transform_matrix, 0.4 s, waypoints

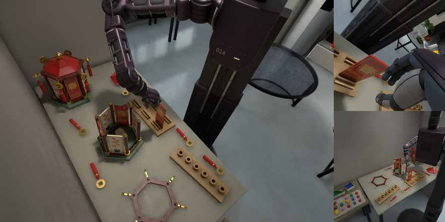R 284 -207 225, 11 13 -99, -81 58 -1, 22, tips 13 22 104, 20 56 106, 5 56 106, -9 33 56, -18 33 50. Base. Camera 764 79 910, -57 -24 -78, -53 84 12
matrix: -0.570 -0.815 0.106 0.284 -0.803 0.580 0.135 -0.207 -0.171 -0.008 -0.985 0.225; gripper: 0.022; thumb: 0.013 0.022 0.104; index: 0.020 0.056 0.106; middle: 0.005 0.056 0.106; ring: -0.009 0.033 0.056; little: -0.018 0.033 0.050
base: 0.000 0.000 0.000

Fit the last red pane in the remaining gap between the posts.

matrix: -0.345 -0.936 0.061 0.229 -0.923 0.351 0.161 -0.182 -0.172 0.000 -0.985 0.221; ring: -0.009 0.033 0.055; little: -0.017 0.033 0.050
